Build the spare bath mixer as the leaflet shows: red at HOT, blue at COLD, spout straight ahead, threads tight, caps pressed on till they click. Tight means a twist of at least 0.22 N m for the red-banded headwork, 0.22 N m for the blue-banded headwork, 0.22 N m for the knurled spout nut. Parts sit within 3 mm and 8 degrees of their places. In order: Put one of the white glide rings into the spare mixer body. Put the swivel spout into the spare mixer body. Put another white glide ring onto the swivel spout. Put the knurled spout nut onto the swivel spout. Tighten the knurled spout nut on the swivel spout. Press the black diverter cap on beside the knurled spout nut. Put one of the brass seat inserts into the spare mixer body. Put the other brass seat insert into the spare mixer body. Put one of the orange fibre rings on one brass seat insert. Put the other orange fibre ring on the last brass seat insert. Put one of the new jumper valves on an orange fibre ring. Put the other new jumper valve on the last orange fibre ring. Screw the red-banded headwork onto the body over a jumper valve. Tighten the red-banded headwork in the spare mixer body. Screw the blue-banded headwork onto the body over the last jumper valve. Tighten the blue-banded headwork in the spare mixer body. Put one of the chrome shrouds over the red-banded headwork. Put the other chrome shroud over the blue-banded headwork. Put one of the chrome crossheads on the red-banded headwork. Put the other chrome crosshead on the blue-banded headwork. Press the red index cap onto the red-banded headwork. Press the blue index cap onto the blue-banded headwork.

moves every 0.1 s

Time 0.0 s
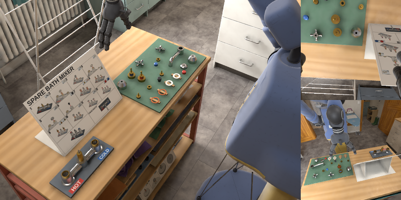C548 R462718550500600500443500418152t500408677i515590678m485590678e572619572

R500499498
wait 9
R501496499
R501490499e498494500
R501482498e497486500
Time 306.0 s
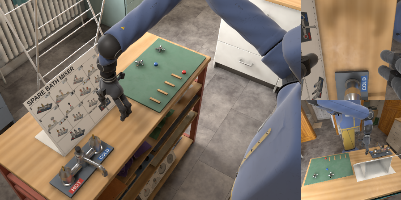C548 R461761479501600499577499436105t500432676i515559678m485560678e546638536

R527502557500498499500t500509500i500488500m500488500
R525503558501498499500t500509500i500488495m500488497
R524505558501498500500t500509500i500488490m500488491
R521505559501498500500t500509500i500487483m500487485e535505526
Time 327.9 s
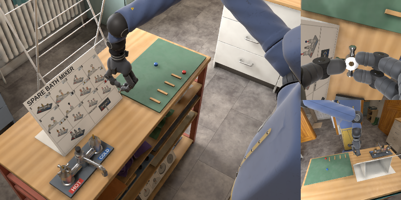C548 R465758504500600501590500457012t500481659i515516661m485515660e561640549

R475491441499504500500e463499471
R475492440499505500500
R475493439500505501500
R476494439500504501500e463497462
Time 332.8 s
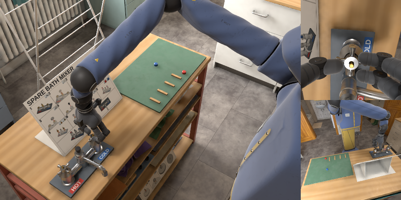C548 R439767445500600503584501445023t500475659i515521660m485521660e520643506

R518480519e517486519
R530485534e526487533
R538491544e533491543
R541495548e537496547
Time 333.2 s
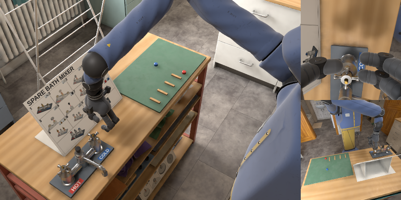C548 R450760457499600503584502445024t500476659i515522660m485522660e531637519

R542500548499500499500e538499546
R542502548e540500544
R543502548
R543503547
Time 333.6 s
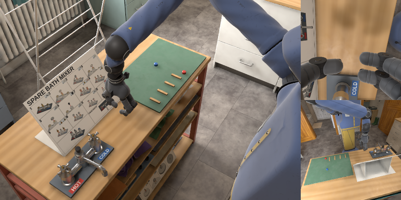C548 R468761478499600502584502445024t500476659i515522660m485523660e549636538

R542504547e545504539
R542505548e546504536
R542506548500500499500e548506534
R542506547e550508533
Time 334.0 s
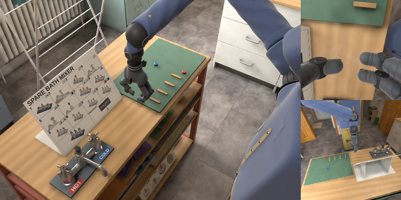C548 R486764499499600502584501445024t500476659i515522661m485523660e570637554

R542506547500500499500e551509531
R542507548e552509528
R542508548e553512526
R541508547500500500500e554514524
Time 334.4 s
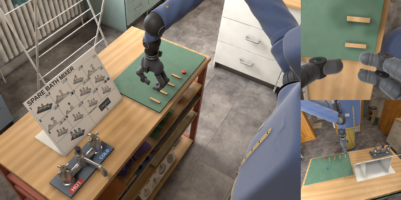C548 R504767520500600501584501445024t500476659i515522661m485523660e593641566

R541508546e554515521
R542510547500500499500e554516519
R541511547500500499500e553518516
R540511547e552518513
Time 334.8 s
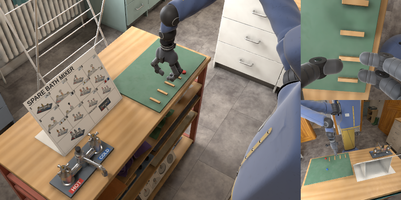C548 R521772540500600500584500446024t500476659i515522660m485523660e617647574

R541513547e552520511
R541514546e551521509
R538517542e546522507
R533520537e538527506
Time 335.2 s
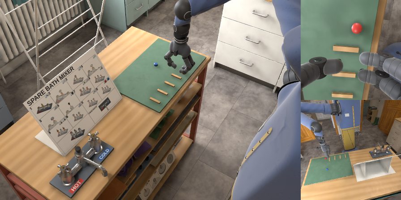C548 R538779559500600500584500446024t500476659i515522661m485523660e639656577

R523519526e528529506
R513516515
R505509505
hold
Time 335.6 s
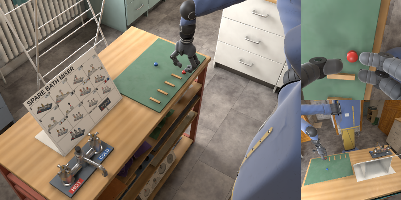C548 R545786568500600500584500446024t500476659i515522661m485523660e646664579

R500498498500500500500
hold
hold
R501506499
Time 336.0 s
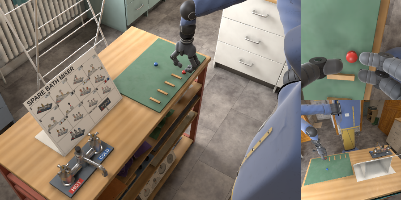C548 R545786568500600500584500445024t500476659i515522661m485523660e646664579

R501513499
R501515499
R501512499e501512502
R501507498
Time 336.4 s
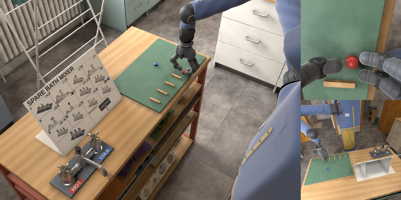C548 R546792568501600500584499446024t500476659i515522660m485523660e645667579

hold
R500498499
hold
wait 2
Rt500507500i500494500m500495500
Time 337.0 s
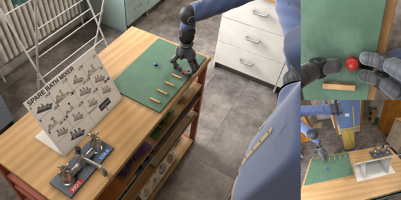C548 R546793568500600500584500446024t500476659i515522660m485522660e645668579

hold
Rm500495500
Rt500503499i500494499m500495500
Rt500502500i500494500m500495500
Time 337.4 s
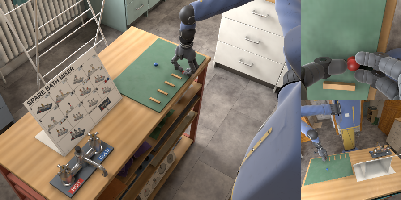C548 R546793568500600500584500446010t500483659i515515660m485516660e645668579

Rt500503500m500495500
Rt500500499i500499499m500499499
Rt500502498i500498498m500498498
Rt500504496i500497497m500497497
